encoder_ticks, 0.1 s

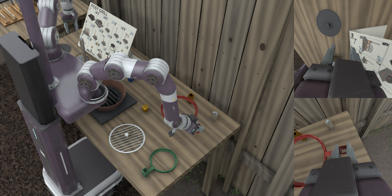R joints 60 56 17 96 -58 -40 12, 409 -548 97, 71 -14 -69, -20 -98 0, 24. L joints 45 54 -15 111 0 30 30, 357 484 160, -1 -1 -100, 96 -26 -1, 50. Torso joints 706. Base. Camera -490 -1172 1427, 46 51 -73, 74 -67 0
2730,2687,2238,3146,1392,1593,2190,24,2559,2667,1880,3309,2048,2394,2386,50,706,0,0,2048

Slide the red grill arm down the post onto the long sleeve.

2709,2637,2251,3228,1539,1576,2140,0,2560,2678,1874,3288,2049,2406,2385,50,706,0,0,2048
